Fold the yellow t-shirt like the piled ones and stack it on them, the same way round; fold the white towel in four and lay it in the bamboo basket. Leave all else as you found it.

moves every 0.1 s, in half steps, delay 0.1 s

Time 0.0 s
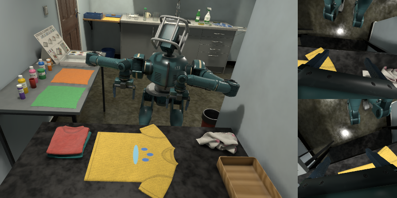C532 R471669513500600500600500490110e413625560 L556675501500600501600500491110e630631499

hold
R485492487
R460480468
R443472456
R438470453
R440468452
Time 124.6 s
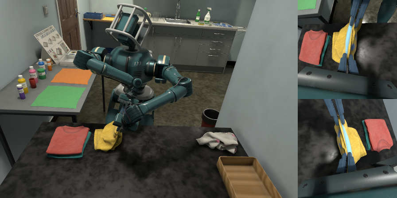C532 R474674466467582454408462498005e424597482 L475675440465582544592538502007e553615461

R523514503 L522514499e509500502
R509506502500500498500 Le502496502
hold
hold
hold
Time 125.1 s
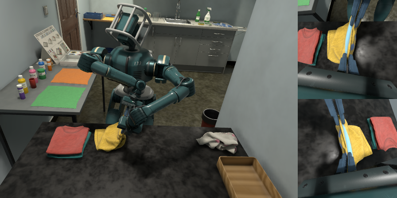C532 R479677466469583453407464498005e428600481 L479678440467583545593535503007e555615462

hold
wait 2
R516512500502500498500 L516512498500500498500
R533524501501500494500 L533526499499500494500
R542532503500500492500 L543532500500500492500
R540532503500500492500 L541530499500500492500
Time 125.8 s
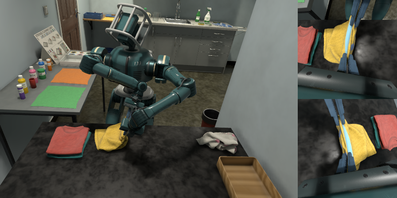C532 R484681466472584453406467498005e432603481 L485682441470584545595532503007e558616462

R540532503502500491500 L541532499500500492500
R541532501502500491500 L541532499500500492500
R542532503500500492500 L541532501500500492500
R542532503500500492500 L541532501498500492500
R542532503500500492500e525536501 L541532499498500492500e515502505
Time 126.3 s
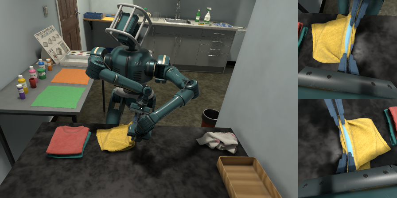C532 R494690466478586454404474498005e440610480 L495690441476586545597525503007e562619464

R542530503502500491500e518546498 L538530497501500494500e511502504
R535522502500500492500e512544497 L533520499501500494500
R529514502501500494500e508536498 L529514500501500494500
R525512502501500494500e504528499 L525510501499500494500
R525510502501500494500e506526501 L524510499499500494500
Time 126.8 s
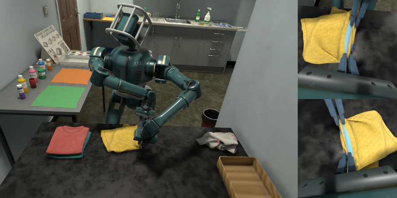C532 R502695466482587454402479498005e443618480 L503696441480587545598521503006e564619464

R525510502e506530501 L524510499
R523508501501500496500e506528501 L522508499501500496500
R515506503 L514504499
R506504501
hold
